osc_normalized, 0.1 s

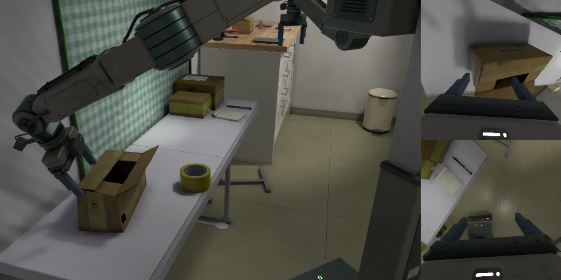R 724 -239 344, 0 0 -100, 0 -100 0, 110. L 272 768 152, 11 -43 -90, 79 -51 34, 95. Camera -621 882 626, 81 -43 -41, -47 -88 1

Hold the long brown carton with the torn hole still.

[0.000, 0.000, 0.000, 0.000, 0.000, 0.000, -1.00, 0.007, -0.017, -0.046, 0.004, -0.007, 0.000, -0.72]
